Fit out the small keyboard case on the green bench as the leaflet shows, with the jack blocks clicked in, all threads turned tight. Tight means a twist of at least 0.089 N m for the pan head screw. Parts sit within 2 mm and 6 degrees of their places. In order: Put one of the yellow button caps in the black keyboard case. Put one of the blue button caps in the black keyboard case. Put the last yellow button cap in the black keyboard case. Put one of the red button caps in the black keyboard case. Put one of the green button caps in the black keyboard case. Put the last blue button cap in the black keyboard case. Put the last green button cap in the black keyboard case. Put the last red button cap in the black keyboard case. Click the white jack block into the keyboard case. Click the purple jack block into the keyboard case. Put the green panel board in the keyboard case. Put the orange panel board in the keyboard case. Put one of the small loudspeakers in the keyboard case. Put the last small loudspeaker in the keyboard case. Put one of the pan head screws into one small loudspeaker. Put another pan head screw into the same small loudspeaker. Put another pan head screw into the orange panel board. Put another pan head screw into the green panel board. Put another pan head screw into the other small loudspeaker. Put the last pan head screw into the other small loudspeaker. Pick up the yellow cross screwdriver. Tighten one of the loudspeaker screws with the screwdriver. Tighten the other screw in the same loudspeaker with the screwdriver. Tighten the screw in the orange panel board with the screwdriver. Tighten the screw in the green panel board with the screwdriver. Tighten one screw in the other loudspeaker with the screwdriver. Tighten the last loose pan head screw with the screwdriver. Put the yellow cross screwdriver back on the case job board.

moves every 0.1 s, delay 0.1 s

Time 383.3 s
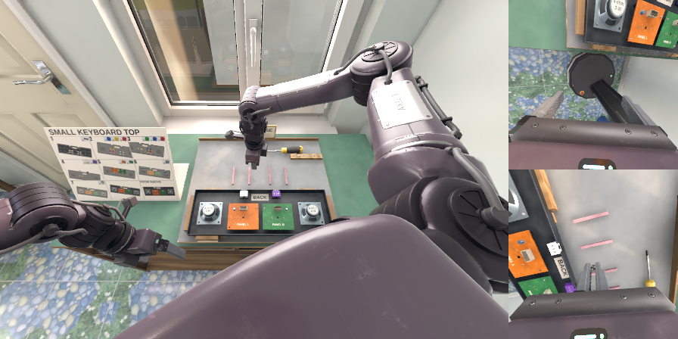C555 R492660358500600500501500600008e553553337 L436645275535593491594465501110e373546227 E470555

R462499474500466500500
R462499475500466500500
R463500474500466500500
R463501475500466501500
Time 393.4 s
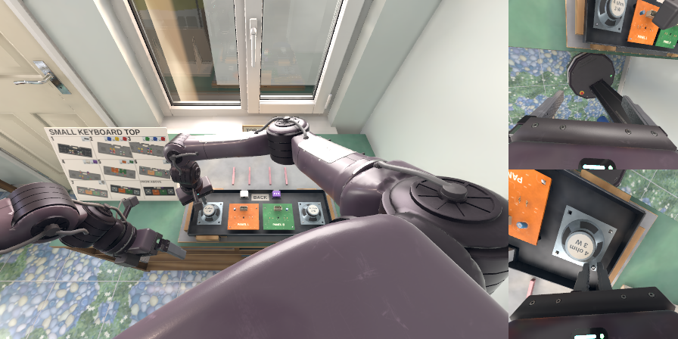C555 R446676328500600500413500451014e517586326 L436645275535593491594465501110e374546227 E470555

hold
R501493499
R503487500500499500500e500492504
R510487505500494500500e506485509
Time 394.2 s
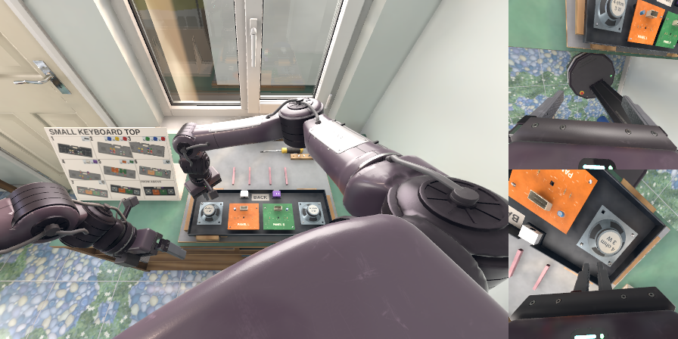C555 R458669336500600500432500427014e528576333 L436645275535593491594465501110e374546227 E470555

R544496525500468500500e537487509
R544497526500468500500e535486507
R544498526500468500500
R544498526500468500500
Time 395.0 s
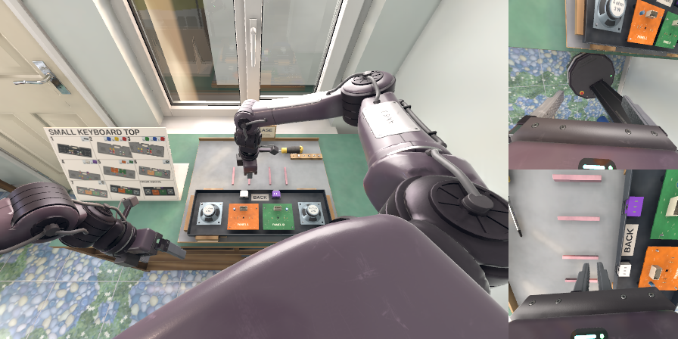C555 R496668359499600500523500403014e558564335 L436645275535593491594465501110e373546227 E470555

R543500526500468499500
R543501526501468500500
R544501526501468500500
R544501525500467500500
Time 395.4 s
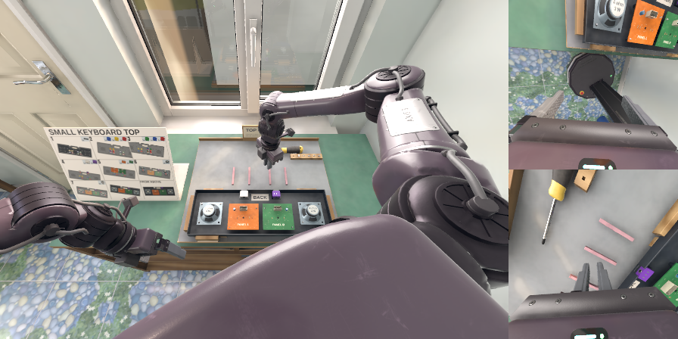C555 R515669371500600500566500425014e568561333 L436645275535593491594465501110e373546227 E470555

R543502525500467500500
R543503525501468500500
R542504525501469500500e501496500
R538504523501471500500e496497503
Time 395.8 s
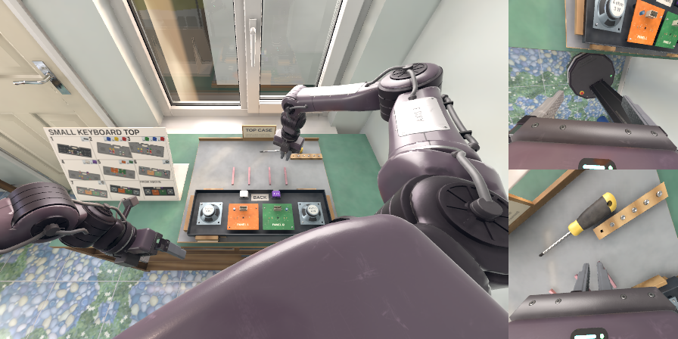C555 R535671382499600500593501464014e572559332 L436645275535593491594465501110e373546227 E470555

R532504520501474500500e495502502
R526506515500480499500e493510502
R520507510500485499500
R512506506501490500500
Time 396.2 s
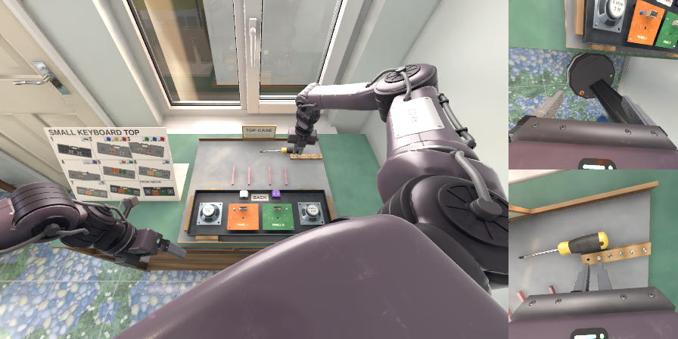C555 R546674390500600500600500495014e570561332 L436645275535593490594465501110e373546227 E470555

R507505503501494500500
hold
R500500499
hold
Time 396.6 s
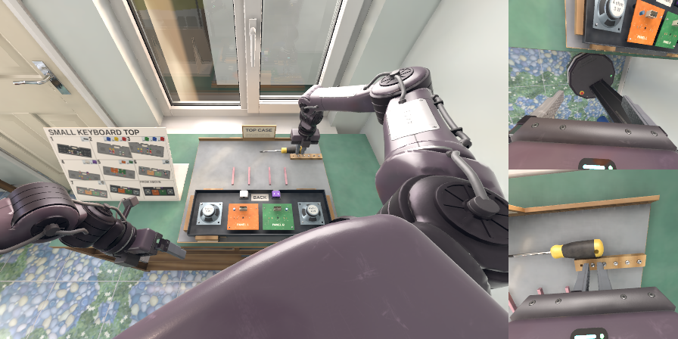C555 R548675391500600500600500500014e569562332 L436645275535593491594465501110e373546227 E470555

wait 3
R499498498
R499498497
hold
hold
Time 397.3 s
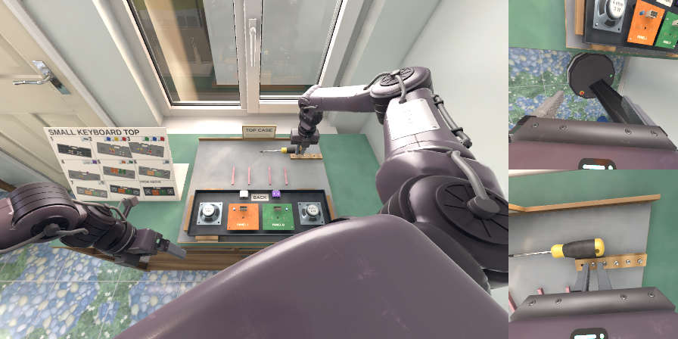C555 R548675391500600500600500500014e570562332 L436645275535593491594465501110e373546227 E470555

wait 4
R499502498
R499506497
R500508497
R500507498
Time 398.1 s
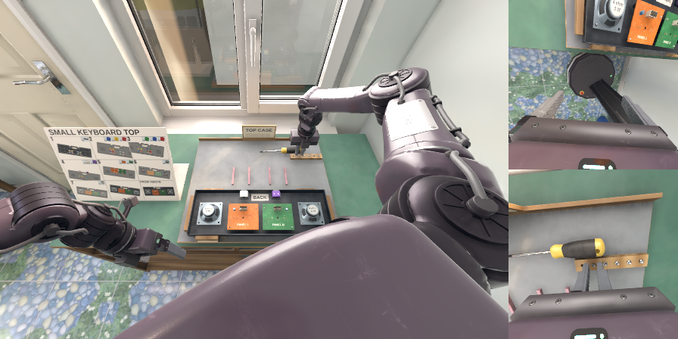C555 R548677390500600500600500500014e569563332 L436645275535593491594465501110e373546227 E470555

R500505499
R500503499
hold
hold
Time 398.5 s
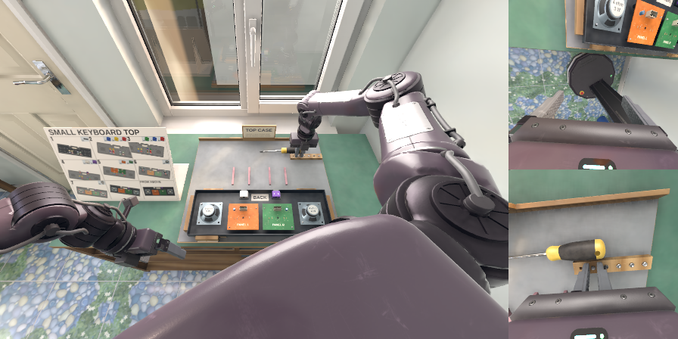C555 R548680390500600500600500500014e568565332 L436645275535593491594465501110e373546227 E470555

R499500499500500500486
hold
hold
R500500498500500500500
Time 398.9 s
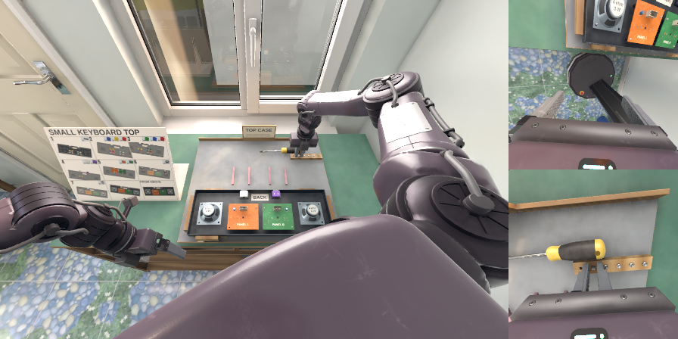C555 R548680391500600500600500500009e568565333 L436645275535593491594465501110e373546227 E470555

hold
hold
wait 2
R499492498
R498484497500498500500
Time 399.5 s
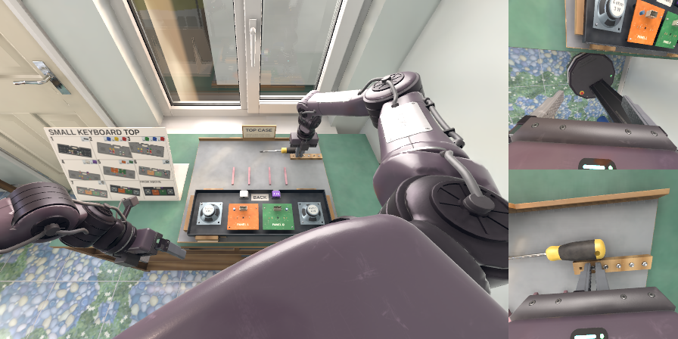C555 R548679390500600500600500500008e568564332 L436645275535593491594465501110e373546227 E470555

R491478490500490500500
R482476482500481500500e511487497
R473477473500470500500e511488496
R466481466500462500500e506487499
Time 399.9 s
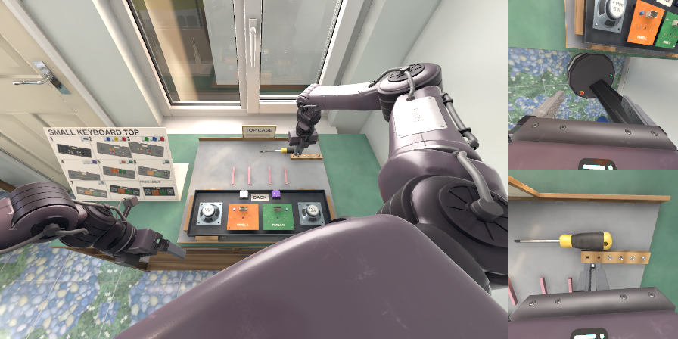C555 R542670385500600500598500521008e574558330 L436645275535593490594465501110e373546227 E470555

R462486463500459500500
R461490462500458500500
R461492462500457500500
R462494462499457500500
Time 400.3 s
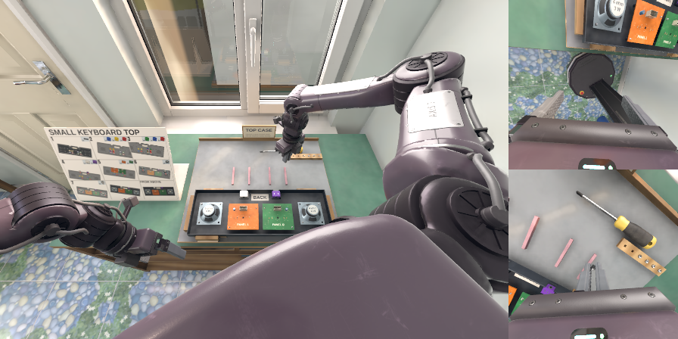C555 R526665370500600501566500575008e574553331 L436645275535593490594465501110e373546227 E470555

R461495461499457500500e483501507
R461496461500457500500
R461497462500456500500
R461498462500457500500
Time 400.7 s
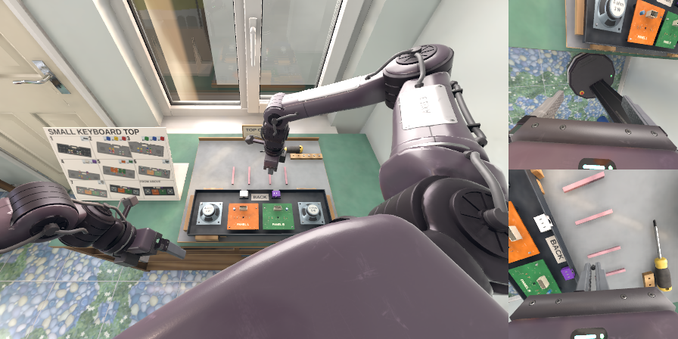C555 R509663353500600500505500600008e566552334 L436644275535593491594465501110e373546227 E470555

R461500461500457500500
R461500462500457500500
R461501462500457500500
R461502462500457501500e455496504
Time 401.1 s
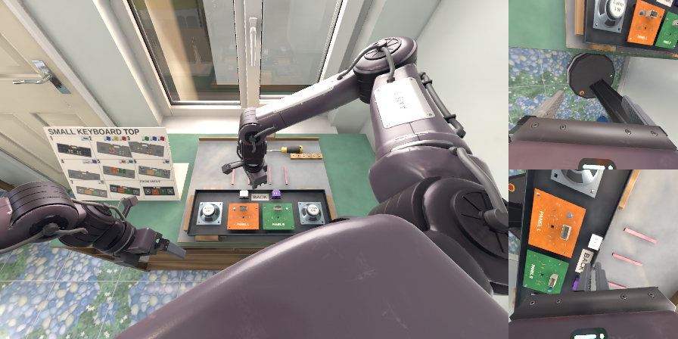C555 R491663337500600500442500582008e550551337 L436644275535593491594465501110e373546227 E470555

R462504462500457500500
R462506463500458500500
R466508466500461500500
R469508470499465501500 L500499500500500500500
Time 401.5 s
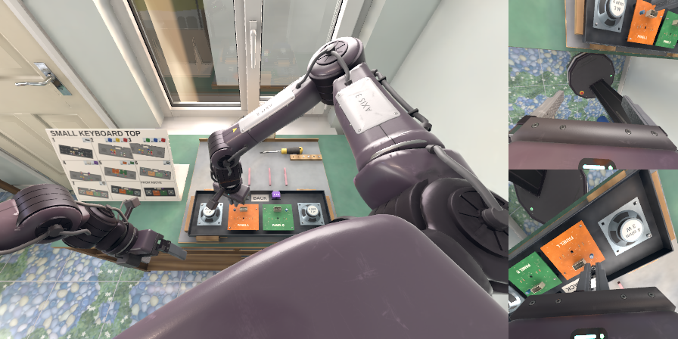C555 R474667320500600500405500530008e529553336 L436646275535593490594465501110e374547228 E470555

R476510476499472501500
R483510482500479500500
R490510489500488500500
R496508494500494500500
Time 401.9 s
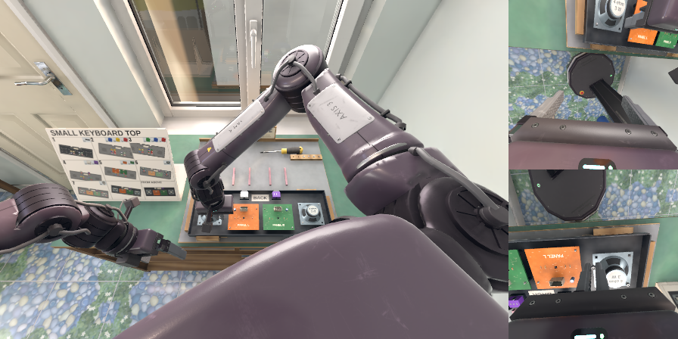C555 R464672311500600500400500491008e517555333 L436646275535593490594465501110e374547228 E470555

R500504498
hold
R501500500
hold
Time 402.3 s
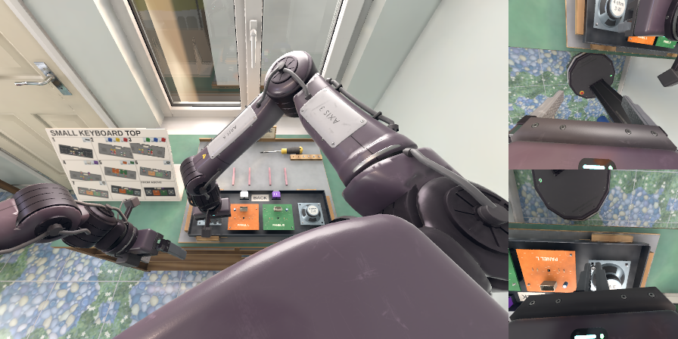C555 R464674310500600500401500488008e516556333 L436646275535593490594465501110e374547228 E470555

hold
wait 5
R502499501
R503499501
hold
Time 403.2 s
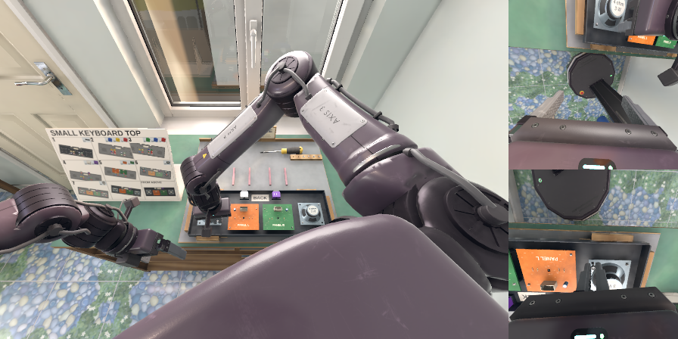C555 R464673311500600500401500488008e516556333 L436646275535593490594465501110e374547228 E470555

hold
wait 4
R501503499500500501500
R501505499
R501505499
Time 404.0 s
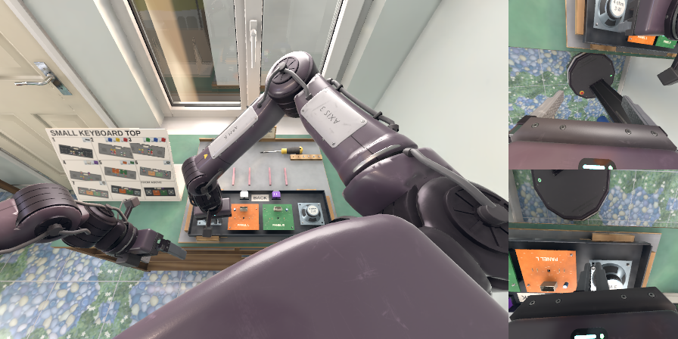C555 R464675311500600500401500488008e517557333 L436646275535593490594465501110e374547228 E470555

R501505499
R501504499
R501502500
R501501500
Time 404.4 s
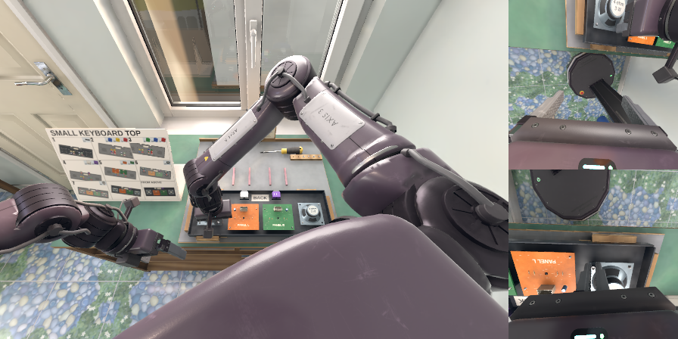C555 R464676310500600500401500488008e516558333 L436646275535593490594465501110e374547228 E470555

hold
hold
R501501500501524500500
R501501500500549500500
R501501500500558501500
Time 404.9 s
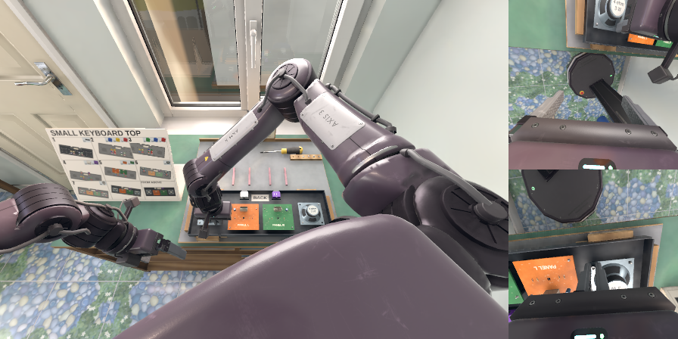C555 R464676310500600500403500524008e518561334 L436646275535593490594465501110e374547228 E470555

R501501500500559501500
R501501500500559500500
R501501500500559500500
R501501500500559501500
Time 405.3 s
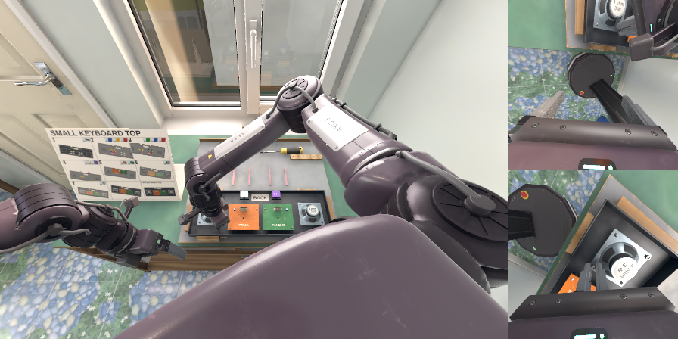C555 R464676310500600500457500590008e523569334 L436646275535593490594465501110e374547228 E470555

R501501500500559501500
R501501500499559501500
R501501500499559500500
R501501500500559500500
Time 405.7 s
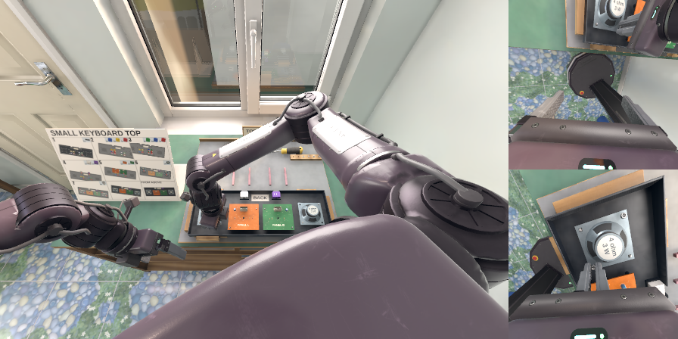C555 R464676310500600500542500591008e528577333 L436646275535593490594465501110e374547228 E470555

R501501499500559500500e506514496
R501501499500559500500
R501501499500559500500
R501501499499558501500e502505499
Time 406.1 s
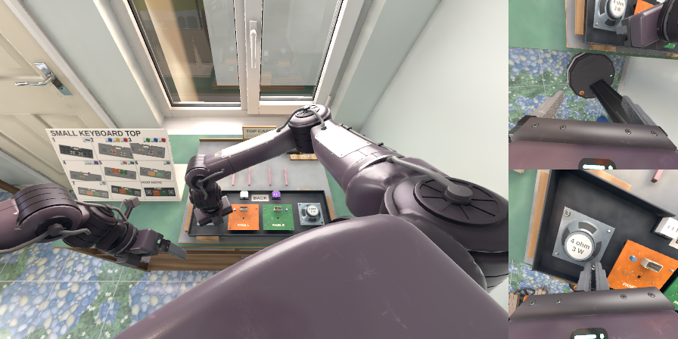C555 R464677310500600501597500525008e531584331 L436647275535593490594465501110e374547228 E470555

R501501499499559501500
R501501499500559500500e500502499
R501501500500559500500e499501499
R501501500499559500500e499499500
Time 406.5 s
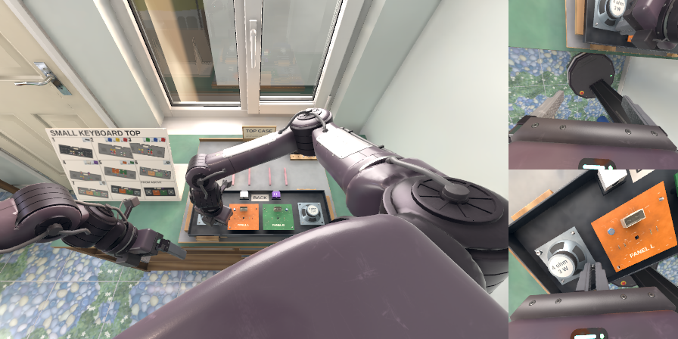C555 R464677310499600501587501450008e531584331 L436646275535593490594465501110e374547228 E470555

R501501500499559500500e499500500
R501501500499559500500e499500500
R501501500500559500500e500502499
R501501499500559500500e500502499
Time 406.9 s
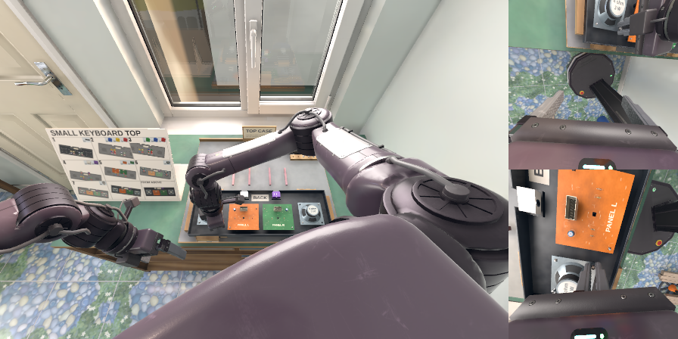C555 R464677311500600500505500400008e531584331 L436646275535593490594465501110e374547228 E470555

R501501499500559500500e499500500
R501501499500558501500e500500500
R501501499499554501500
R501501499499534500500
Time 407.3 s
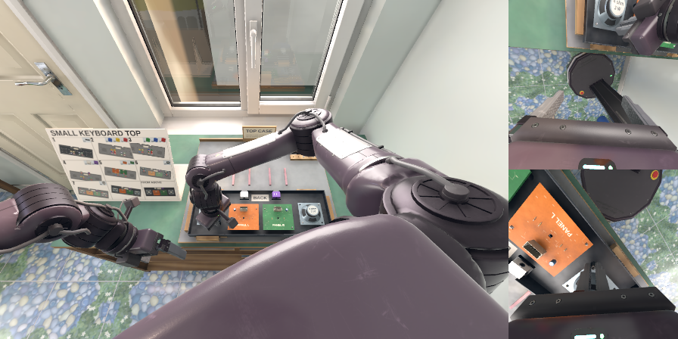C555 R464677310499600501428500431008e531585330 L436646275535593490594465501110e374547228 E470555

R501501500500513500500
hold
hold
R501501500500500500510
R501501500500500500506
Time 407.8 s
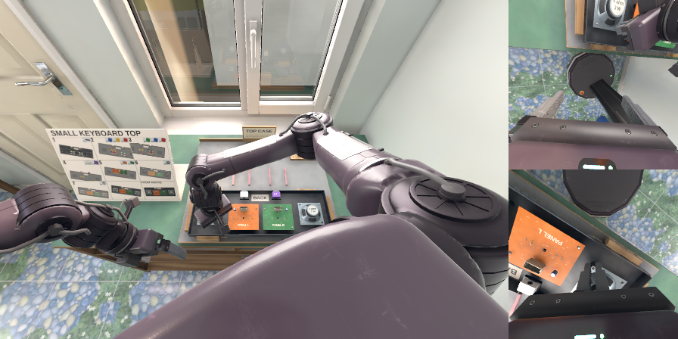C555 R464677311500600500421500439008e532586330 L436646275535593490594465501110e374547228 E470555

hold
hold
R501500499
hold
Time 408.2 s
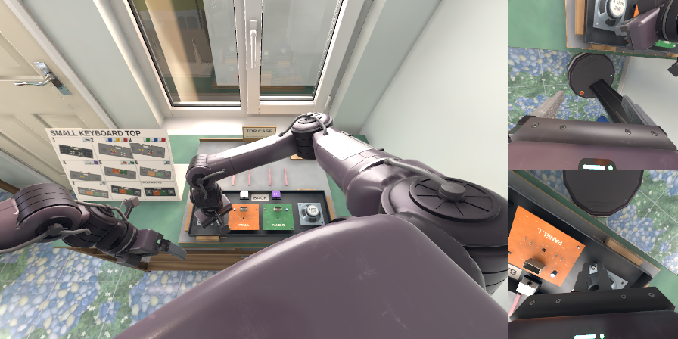C555 R464677310500600500421500439014e532586330 L436646275535593490594465501110e374547228 E470555

hold
hold
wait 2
R501493500
R503487501500499500500e499487506
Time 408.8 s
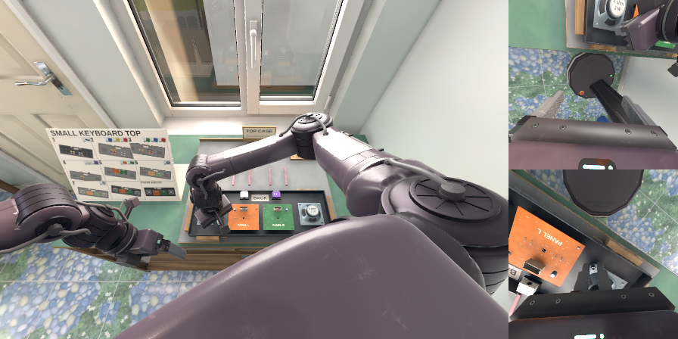C555 R464677310500600500421500439014e532586330 L436646275535593490594465501110e374547228 E470555

R508484506500494500500e504478510
R516485513500488500500e513479510
R526487521500481500500
R534490529500474500500
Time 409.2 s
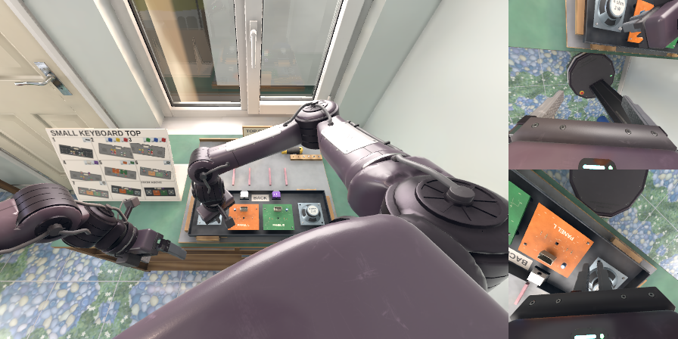C555 R469671315500600500429500429014e538577334 L436646275535593490594465501110e374547228 E470555

R538492533500471500500
R539494534500470500500
R539495533500469500500e536482500 L501499499
R539496533500469500500e534482498
